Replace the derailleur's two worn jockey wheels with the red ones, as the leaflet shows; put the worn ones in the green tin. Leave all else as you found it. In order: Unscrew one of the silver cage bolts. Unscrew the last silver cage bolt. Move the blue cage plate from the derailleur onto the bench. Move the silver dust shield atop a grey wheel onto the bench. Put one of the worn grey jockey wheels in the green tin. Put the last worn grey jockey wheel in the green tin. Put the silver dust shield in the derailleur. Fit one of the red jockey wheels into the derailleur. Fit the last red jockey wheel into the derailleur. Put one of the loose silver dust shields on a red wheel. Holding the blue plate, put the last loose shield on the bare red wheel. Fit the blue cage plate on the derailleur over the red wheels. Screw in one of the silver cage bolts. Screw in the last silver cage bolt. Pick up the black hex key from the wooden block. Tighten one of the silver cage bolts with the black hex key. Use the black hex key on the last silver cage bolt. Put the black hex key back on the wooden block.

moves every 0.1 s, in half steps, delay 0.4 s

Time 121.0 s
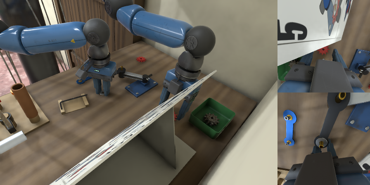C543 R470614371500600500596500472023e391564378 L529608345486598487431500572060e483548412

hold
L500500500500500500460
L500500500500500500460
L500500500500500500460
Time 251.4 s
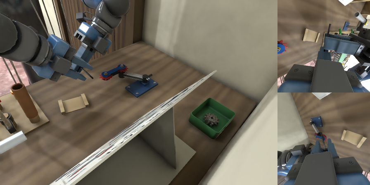C543 R463579356552571548448571452026e370544377 L453581361448571452448429452004e442544458

R435450472498500493500 L552508547536480487500
R427452473498500493500 L570510563546470480500
R435460479497500495500 L579512570551464477500
R453472486497500498500 L583512573551460474500
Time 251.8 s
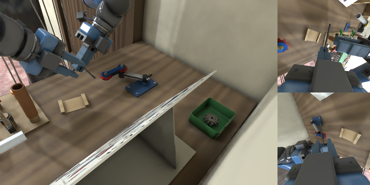C543 R456571351553570547449571452026e368545378 L456582364452575455449434445004e442544458

R473484492498498499500 L583510573546460470500
L581510572543460468500
L570510560535466472500
R500500500 L548514543523476480500
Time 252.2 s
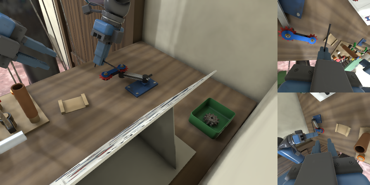C543 R442563347556569545452572450026e364545382 L473584379475594476459467415004e442544457

L527520524514486488500
L510524510
L503520502502498497500
hold
